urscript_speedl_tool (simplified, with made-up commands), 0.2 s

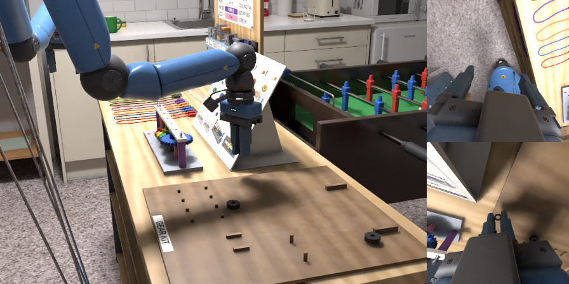R 57 445 1184, 1 100 0, 72 0 -69, 14. L -516 350 1759, 0 100 0, 95 0 -32, 94. Base. Camera 524, -1 34 94, 100 3 0

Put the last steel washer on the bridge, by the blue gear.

right: speedl(in_tool([-0.073, -0.180, -0.096, 0.00, 0.00, 0.00]), a=5)
right: rq_move(227)
left: speedl(in_tool([0.000, 0.000, 0.000, 0.00, 0.00, 0.00]), a=5)
left: rq_move(0)
set_base([0.000, 0.000, 0.00])
